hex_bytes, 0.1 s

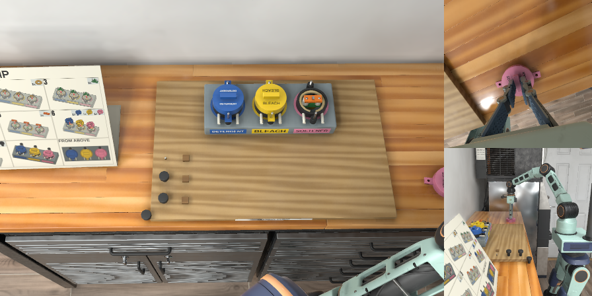R 622 1195 462, 0 100 0, 99 0 -14, 15. Base. Camera 1239, 1 91 42, 100 -1 0

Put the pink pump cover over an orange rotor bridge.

8057F37D37FF7FF7F1F8B800800800
